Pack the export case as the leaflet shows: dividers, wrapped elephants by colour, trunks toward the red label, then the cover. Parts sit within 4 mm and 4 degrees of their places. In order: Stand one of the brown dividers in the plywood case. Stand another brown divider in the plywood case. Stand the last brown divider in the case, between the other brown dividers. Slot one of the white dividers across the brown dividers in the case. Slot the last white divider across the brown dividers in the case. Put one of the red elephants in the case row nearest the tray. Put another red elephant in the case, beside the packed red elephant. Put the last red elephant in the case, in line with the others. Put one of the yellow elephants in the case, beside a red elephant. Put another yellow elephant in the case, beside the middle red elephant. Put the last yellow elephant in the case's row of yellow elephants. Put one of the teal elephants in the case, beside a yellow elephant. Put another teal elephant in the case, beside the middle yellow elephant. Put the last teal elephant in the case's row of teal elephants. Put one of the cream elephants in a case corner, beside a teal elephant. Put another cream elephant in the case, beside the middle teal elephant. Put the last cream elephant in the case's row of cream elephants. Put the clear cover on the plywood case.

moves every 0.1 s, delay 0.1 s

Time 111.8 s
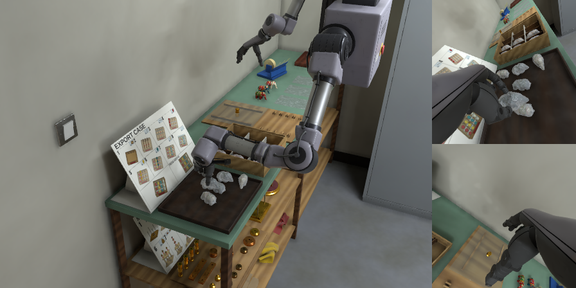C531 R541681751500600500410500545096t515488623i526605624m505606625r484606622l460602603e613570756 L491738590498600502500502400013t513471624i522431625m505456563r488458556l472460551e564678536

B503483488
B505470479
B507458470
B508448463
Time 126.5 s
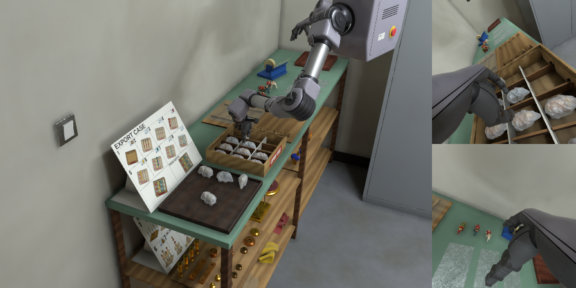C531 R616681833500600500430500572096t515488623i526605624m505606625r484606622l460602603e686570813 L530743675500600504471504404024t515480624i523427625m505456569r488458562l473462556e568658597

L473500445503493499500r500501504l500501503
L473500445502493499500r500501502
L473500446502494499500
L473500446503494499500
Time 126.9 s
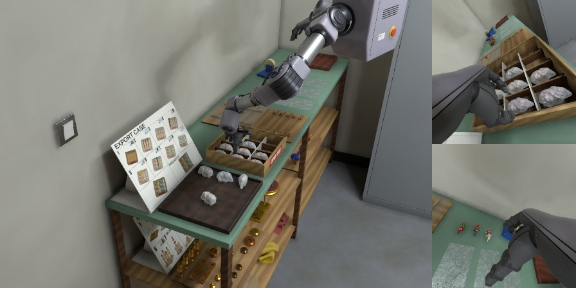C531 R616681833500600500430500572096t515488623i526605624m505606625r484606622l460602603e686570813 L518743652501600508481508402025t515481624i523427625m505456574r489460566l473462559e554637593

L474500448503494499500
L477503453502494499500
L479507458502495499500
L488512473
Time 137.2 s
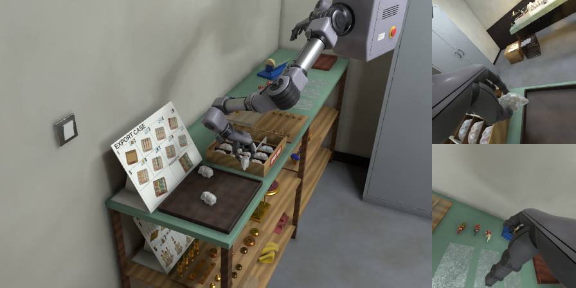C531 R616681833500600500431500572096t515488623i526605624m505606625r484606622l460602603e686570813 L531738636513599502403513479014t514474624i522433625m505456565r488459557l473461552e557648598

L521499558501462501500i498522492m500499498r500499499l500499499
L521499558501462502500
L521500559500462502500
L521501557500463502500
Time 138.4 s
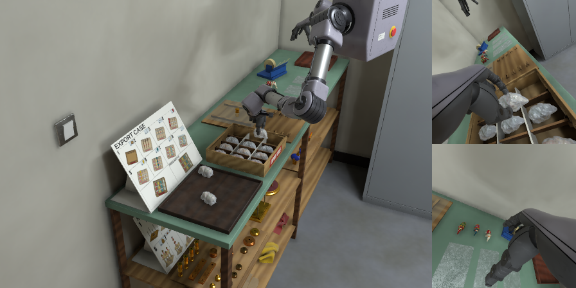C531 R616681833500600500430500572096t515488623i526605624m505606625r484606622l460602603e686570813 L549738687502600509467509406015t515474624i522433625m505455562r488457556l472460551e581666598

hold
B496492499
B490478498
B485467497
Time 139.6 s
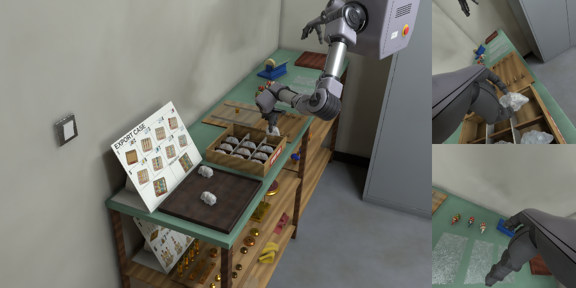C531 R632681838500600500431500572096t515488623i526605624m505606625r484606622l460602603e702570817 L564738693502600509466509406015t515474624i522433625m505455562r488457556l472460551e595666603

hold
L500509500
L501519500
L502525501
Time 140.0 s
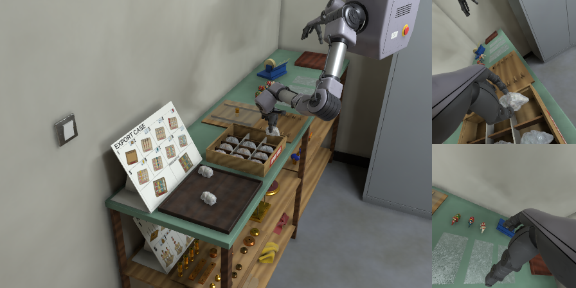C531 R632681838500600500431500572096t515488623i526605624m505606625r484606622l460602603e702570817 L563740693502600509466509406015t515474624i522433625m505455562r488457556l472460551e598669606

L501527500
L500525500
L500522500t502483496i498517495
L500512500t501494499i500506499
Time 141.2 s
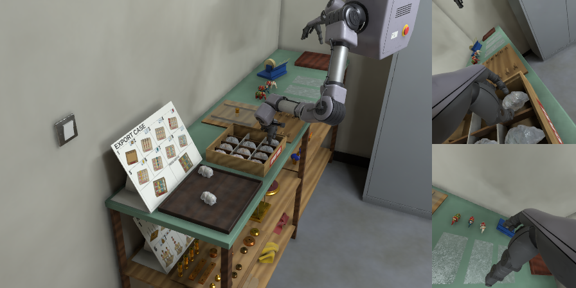C531 R632681838500600500431500572096t515488623i526605624m505606625r484606622l460602603e702570817 L564753693502600509466509406021t515478624i523429626m505456567r488458560l473461554e603676612

Lm500500506r500501504l500501504
L501499500500499500500t500498500i500502500r500502504l500501504
L504495500t500495500i500505500m500500503r500501503
L509492498501499499500t500491500i499508500
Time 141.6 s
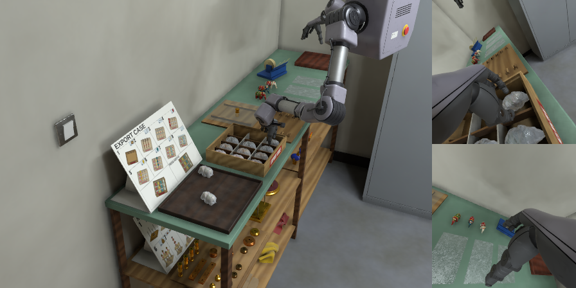C531 R632681838500600500431500572096t515488623i526605624m505606625r484606622l460602603e702570817 L564752693502600509467509406020t515478624i523429626m505456573r489460565l473462559e604676611

L514494496501498498500t500490500i500505500
L517499495500497498500t500496500i500505500
L516505497500497498500t500497500i500504500
L512510498501498499500t500499499i500504499l500500499
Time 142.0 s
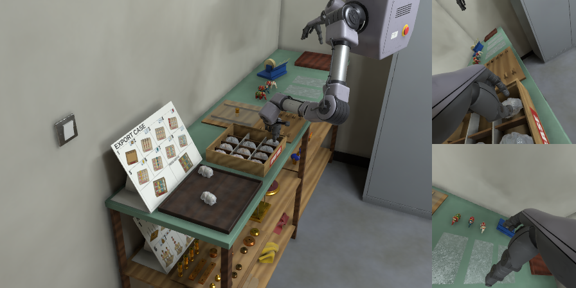C531 R632681838500600500431500572096t515488623i526605624m505606625r484606622l460602603e702570817 L570751691504600509470510405008t515469624i522437626m505456574r489460566l473463560e608674608

L506514498501498499500t500493498i499508497m500500497r500500498l500500498
L503514499t500499500i500501500m500501500r500501500l500500499
L500509500t500499500i500501500m500501500r500500499
Lt501497499i500503499m500500498r500499498l500500499
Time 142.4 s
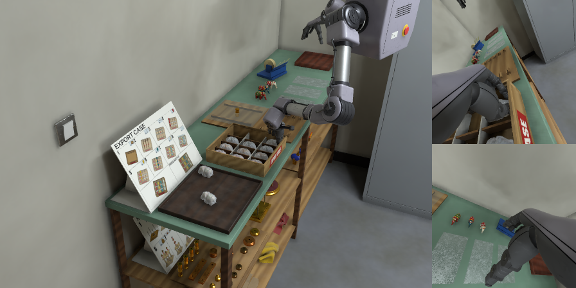C531 R632681838500600500431500572096t515488623i526605624m505606625r484606622l460602603e702570817 L573756691505599510472511405000t515466623i521444624m505457573r489460565l473463558e611676610

Lt501492498i499507498m500500497r500500497l500500497
Lm500500497r500500497
Lm500500497r500500497l500500498
L500501501497502501500t500507502i501491503m500499504r500500503l500500504
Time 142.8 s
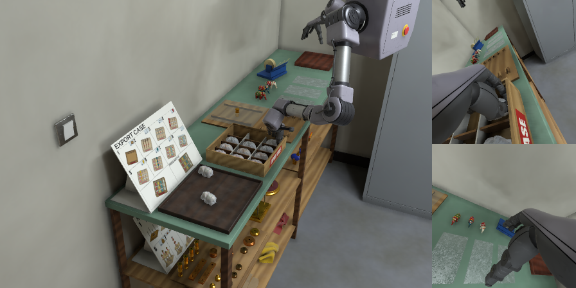C531 R632681838500600500431500572096t515488623i526605624m505606625r484606622l460602603e702570817 L573756691505599510472511405000t516460622i521448623m505457570r489460562l473462556e611676610

L500502501495503502500l500500504
Lr500500504
L500500500500500500500t499503501i500494501m500500501
hold
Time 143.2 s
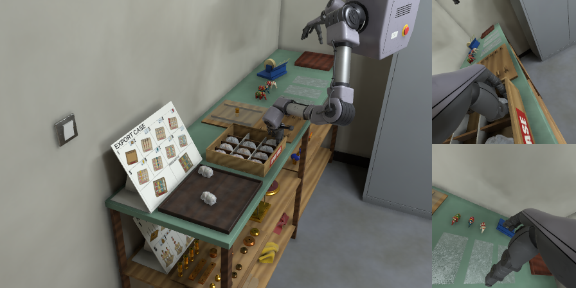C531 R632681838500600500431500572096t515488623i526605624m505606625r484606622l460602603e702570817 L572757690503600506470507405002t516467624i521443625m505456574r489460566l473463559e612678612

Li501495501
Li500494501
hold
L501500502i500493502
L501498502501500500500
L500496503501501500500i500493502
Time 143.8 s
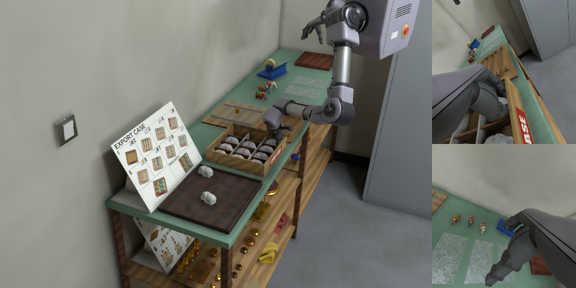C531 R632681838500600500431500572096t515488623i526605624m505606625r484606622l460602603e702570817 L572757690504600507470508405004t515468624i521441625m505457574r489460566l473462559e611677612

L499490503501501500500
L498483503
L492484505
L484491507i500501500
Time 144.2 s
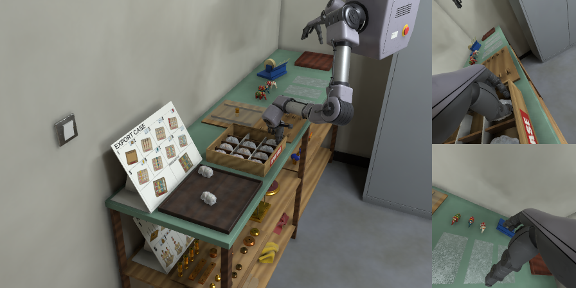C531 R632681838500600500431500572096t515488623i526605624m505606625r484606622l460602603e702570817 L572752691504600508469509405007t515468624i522436627m505457574r489460566l473462559e608675609

L480496509i499504499
L481499508
L488500505
hold
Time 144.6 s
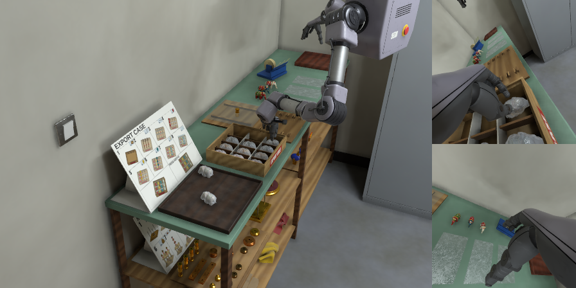C531 R632681838500600500431500573096t515488623i526605624m505606625r484606622l460602603e702570817 L564750695504600508469509405005t515468624i522439626m505457574r489460566l473462559e603677613

L499500500
L500500500
hold
hold
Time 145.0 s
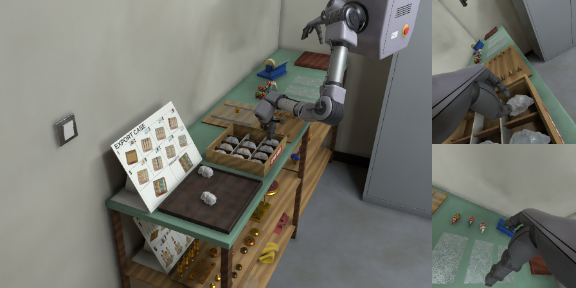C531 R632681838500600500431500572096t515488623i526605624m505606625r484606622l460602603e702570817 L563750695504600508469509405005t515468624i522439626m505457574r489460566l473462559e603677613

hold
L501500500
hold
hold
hold
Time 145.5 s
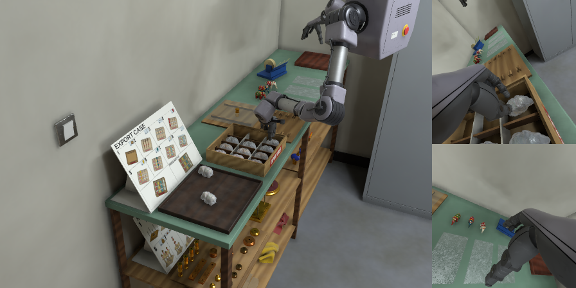C531 R632681838500600500431500572096t515488623i526605624m505606625r484606622l460602603e702570817 L564750695504600508469509405005t515468624i522439626m505457574r489460566l473462559e603677613

L506500498
L512500495
L517500493501499499500
L517501493501498499500
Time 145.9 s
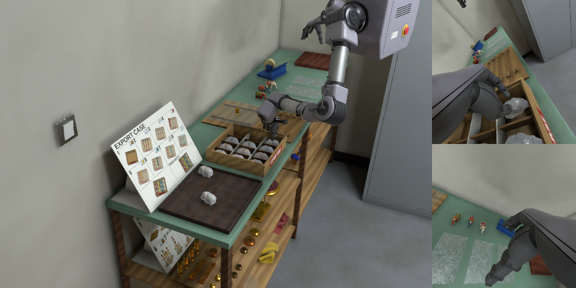C531 R632681838500600500431500572096t515488623i526605624m505606625r484606622l460602603e702570817 L568750693504600508470509405005t515468624i522439626m505457574r489460566l473462559e606675610

L514506494
L510511496501498500500
L505514498
L502514499
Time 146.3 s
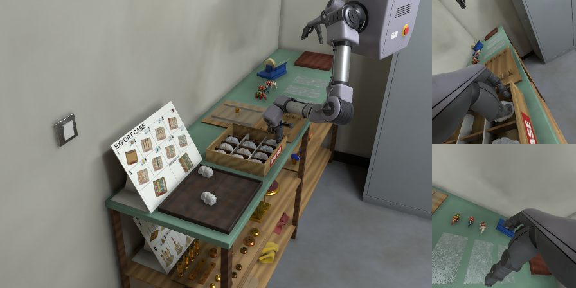C531 R632681838500600500431500572096t515488623i526605624m505606625r484606622l460602603e702570817 L572754691504599510472511405004t515468624i522441625m505457574r489460566l473462559e610676610

L500509500
hold
hold
L500501501497502501500i500496501
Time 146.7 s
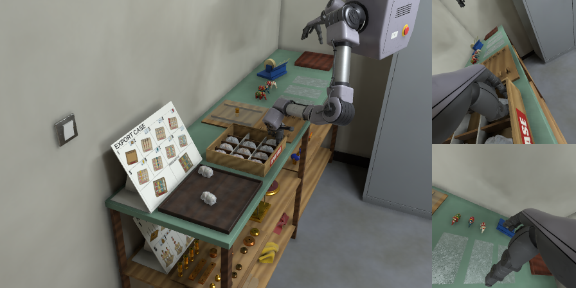C531 R632681838500600500431500572096t515488623i526605624m505606625r484606622l460602603e702570817 L572756691505599510472511405003t515468624i521442625m505457574r489460566l473462559e611676611

L499501500494504502500
L500501500495503502500i500496501
L500501501i500496501
L499500502500500500500i500496501
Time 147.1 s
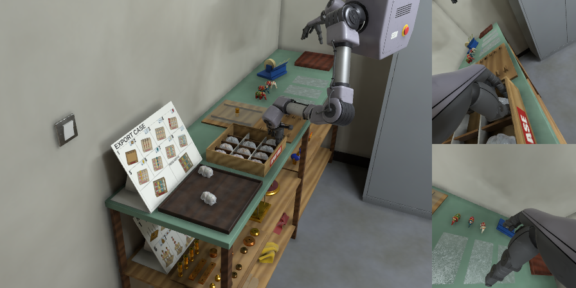C531 R632681838500600500431500572096t515488623i526605624m505606625r484606622l460602603e702570818 L572756690503600504468505405004t515468624i522441626m505457574r489460566l473462559e612678613

L498500503501500499500
L497500504502500499500i500496501
L497500504
L498500503501500500500
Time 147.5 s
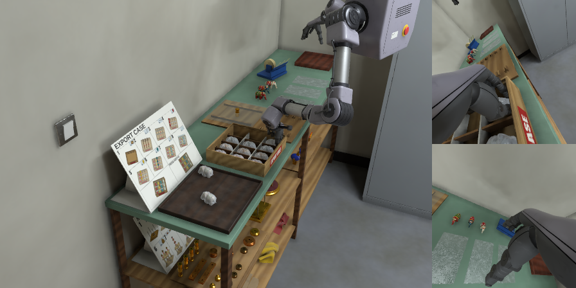C531 R632681838500600500431500572096t515488623i526605624m505606625r484606622l460602603e702570817 L571756691504600506468507405004t515468624i522440626m505457574r489460566l473462559e610678613

Li500496500
Li500495500
hold
L499499503
L500497503i500494502
L500494503
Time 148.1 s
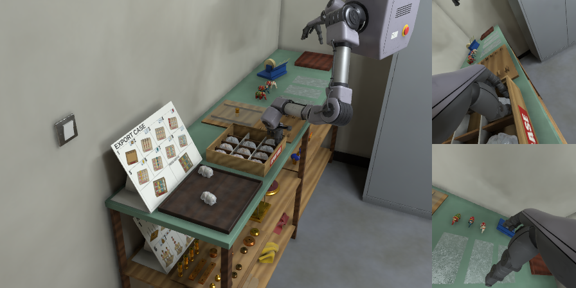C531 R632681838500600500431500572096t515488623i526605624m505606625r484606622l460602603e702570817 L571756691504600507468508406004t515468624i522441625m505457574r489460566l473462559e610678613

L500489502i500494502
L498484502
L491487505
L484493507i500503499
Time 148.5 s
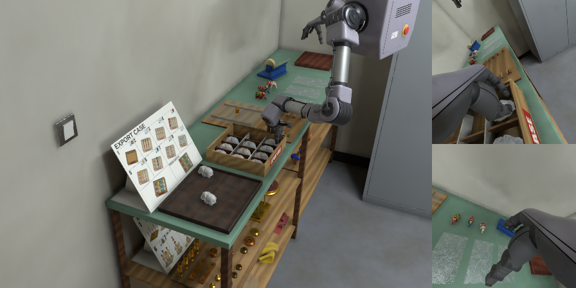C531 R632681838500600500431500572096t515488623i526605624m505606625r484606622l460602603e702570817 L570751692504600507468508406007t515468624i522435627m505457574r489460566l473462559e607676611

L482498508i499504499
L484499506i499504499
L491500503
hold
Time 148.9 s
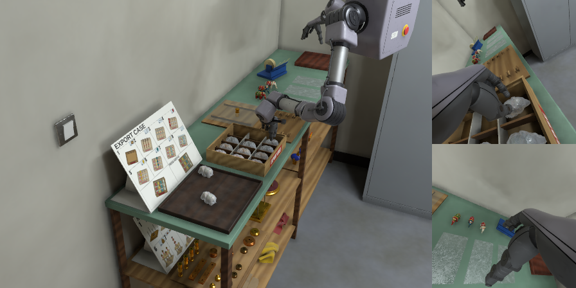C531 R632681838500600500431500573096t515488623i526605624m505606625r484606622l460602603e702570817 L564750695504600507468508405005t515468624i522439626m505457574r489460566l473462559e603677614

hold
hold
L501504499501498499500t500502500i500499500
L502508499503495498500t500505500i500495500
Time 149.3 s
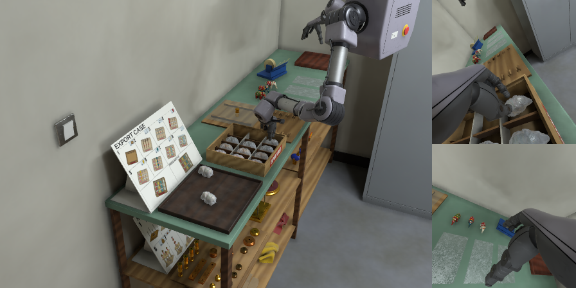C531 R632681838500600500431500572096t515488623i526605624m505606625r484606622l460602603e702570817 L563751695504600507469508405005t515468624i522439626m505457574r489460566l473462559e603677614

L502510498503494498500t500507500i500493500
L502508498503495499500
L501505499
L501503499500499500500i500498500
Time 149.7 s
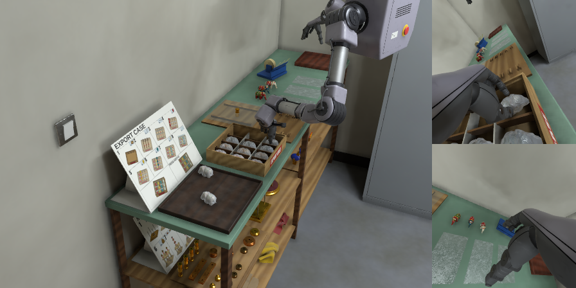C531 R632681838500600500431500572096t515488623i526605624m505606625r484606622l460602603e702570817 L564754694506599512476513404014t515474624i522434626m505457574r489460566l473462559e604677613

Li500498500
L501502500t500497500i500501500
Lt501494500i500504500
hold
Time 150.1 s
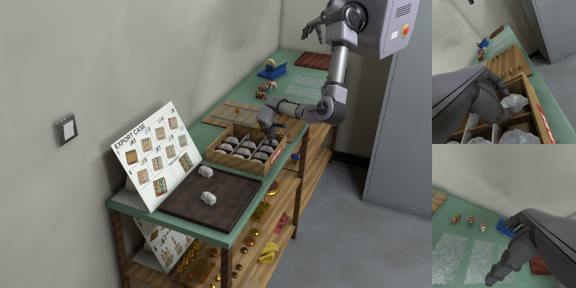C531 R632681838500600500431500572096t515488623i526605624m505606625r484606622l460602603e702570818 L564754694506599512476513404013t515473624i522434625m505457574r489460566l473462559e604677613

Lt500495500i500499500
Lt500496499i500503499
L500501500500500500500t501495498i500506498m500500497r500500497l500500498
L500501500500501500500
L501501500500504500500t501494499m500500497r500500497l500500497
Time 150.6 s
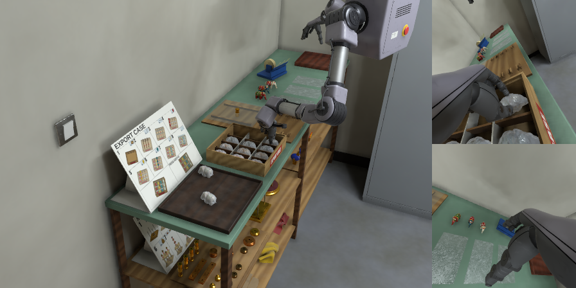C531 R632681838500600500431500572096t515488623i526605624m505606625r484606622l460602603e702570817 L564754694506599512476513404010t515471624i522436625m505457573r489460564l473462558e604677613

L501500499500508501500t501496499i500504499m500500498
Lt500499500i500501500m500500501r500500501l500500501
Lt500501500i500499500
L500501500500501500500
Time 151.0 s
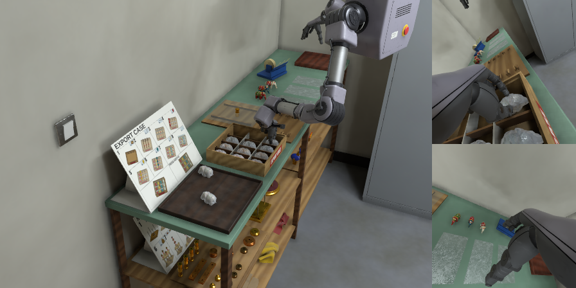C531 R632681838500600500431500572096t515488623i526605624m505606625r484606622l460602603e702570817 L565754694506599511469513406010t515471624i522435625m505457571r489460563l473463557e603677613

Lt500501500i500499500
Lt500502500i500499500
Lt500503500i500497500
Lt500503500i500496500
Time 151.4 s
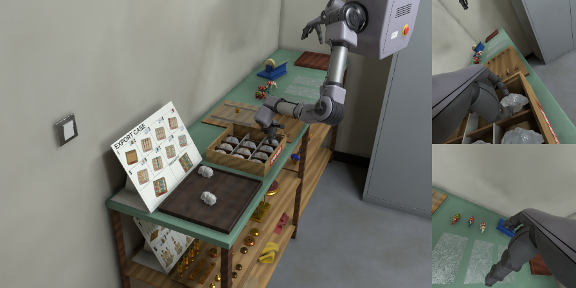C531 R632681838500600500431500572096t515488623i526605624m505606625r484606622l460602603e702570817 L564754694506599512469513406012t515473624i522435625m505457572r489460564l473462558e603677614

hold
Li500496500
Li500496501
L501498501i500495501
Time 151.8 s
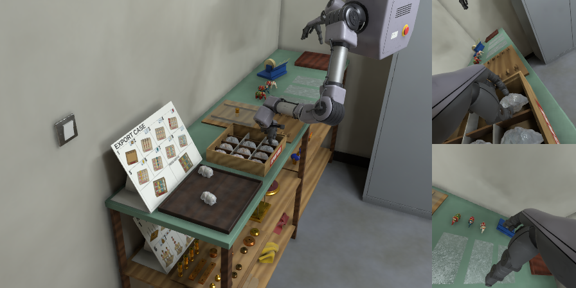C531 R632681838500600500431500572096t515488623i526605624m505606625r484606622l460602603e702570817 L564754694506599512469513406014t515474624i522434625m505457572r489460564l473462558e603677614

L501497501
hold
L500499500i500497500
hold
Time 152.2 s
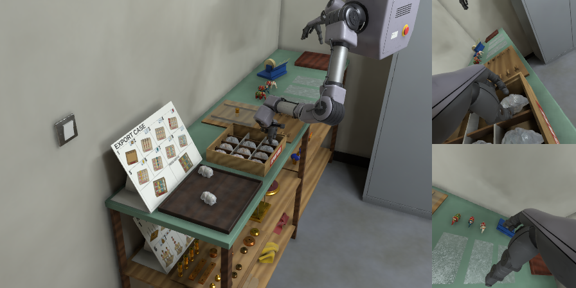C531 R632681838500600500431500572096t515488623i526605624m505606625r484606622l460602603e702570817 L565754694506599511469513406016t515475624i522431625m505457572r489460564l473462558e603677613

hold
L500500501
hold
Li500499501
L499500502
hold
L500500501i500499500
hold
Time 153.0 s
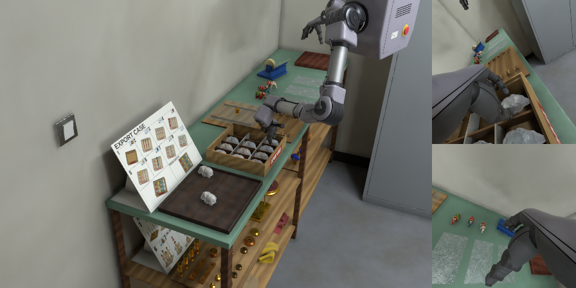C531 R632681838500600500431500572096t515488623i526605624m505606625r484606622l460602603e702570817 L564753694506599511469513406016t515475624i522431625m505457572r489460564l473462558e602677613

hold
L500490500
L496479500500498500500
L481475497500492500500t500501500i500501500m500500501r500500501
L466478495500484500500t500503500i500499500l500500501
